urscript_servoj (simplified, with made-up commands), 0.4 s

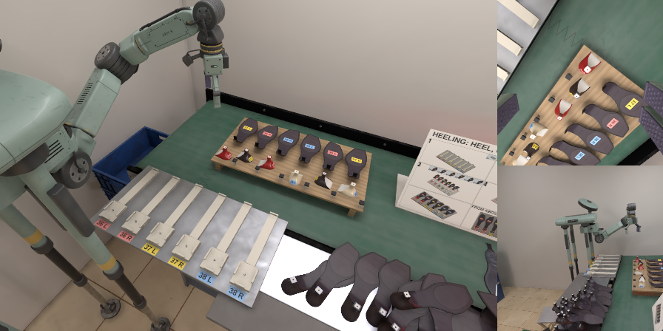R joints -6 115 65 83 -115 -115 -28, 585 -318 336, -1 0 -100, 87 49 -1, 120. Torso joints 600. Base. Camera -121 -635 783, 69 19 -70, 29 -96 3
servoj([-0.1008, 2.0101, 1.1327, 1.4508, -2.0096, -2.0153, -0.4941])
rq_move(0)
set_torso([0.600])
set_base([0.000, 0.000, 0.0000])

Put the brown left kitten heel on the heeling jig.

servoj([-0.0888, 2.0214, 1.1425, 1.4120, -1.9894, -2.0130, -0.4583])
